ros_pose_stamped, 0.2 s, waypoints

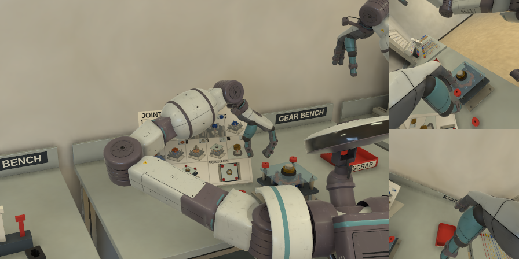R 719 -221 459, 0 0 -100, 100 0 0, 119, tips 21 -13 152, 30 130 154, 6 130 155. L 626 103 177, -3 0 -100, -7 100 0, 38, tips 22 -29 153, 34 -87 155, 9 -87 154. Base. Camera -960 575 959, 91 -14 -39, -14 -99 2
right_pose: {position: {x: 0.7186, y: -0.2207, z: 0.4593}, orientation: {x: 0.707, y: 0.707, z: 0.001, w: 0.002}}
right_gripper: {position: 0.1190}
right_thumb: {thumb_x: 0.0213, thumb_y: -0.0135, thumb_z: 0.1519}
right_index: {index_x: 0.0300, index_y: 0.1296, index_z: 0.1536}
right_middle: {middle_x: 0.0057, middle_y: 0.1302, middle_z: 0.1545}
left_pose: {position: {x: 0.6262, y: 0.1025, z: 0.1771}, orientation: {x: 0.034, y: -0.999, z: -0.001, w: 0.016}}
left_gripper: {position: 0.0381}
left_thumb: {thumb_x: 0.0218, thumb_y: -0.0285, thumb_z: 0.1532}
left_index: {index_x: 0.0337, index_y: -0.0873, index_z: 0.1548}
left_middle: {middle_x: 0.0093, middle_y: -0.0867, middle_z: 0.1544}
base: {forward: 0.0000, left: 0.0000, turn_left: 0.000}

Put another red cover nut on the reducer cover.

right_pose: {position: {x: 0.7191, y: -0.2208, z: 0.4594}, orientation: {x: 0.707, y: 0.707, z: 0.000, w: 0.000}}
left_pose: {position: {x: 0.6206, y: 0.1416, z: 0.1491}, orientation: {x: 0.296, y: -0.955, z: 0.007, w: 0.007}}
left_gripper: {position: 0.0388}
left_thumb: {thumb_x: 0.0215, thumb_y: -0.0286, thumb_z: 0.1532}
left_index: {index_x: 0.0337, index_y: -0.0878, index_z: 0.1547}
left_middle: {middle_x: 0.0094, middle_y: -0.0869, middle_z: 0.1543}
base: {forward: -0.0002, left: -0.0002, turn_left: 0.001}
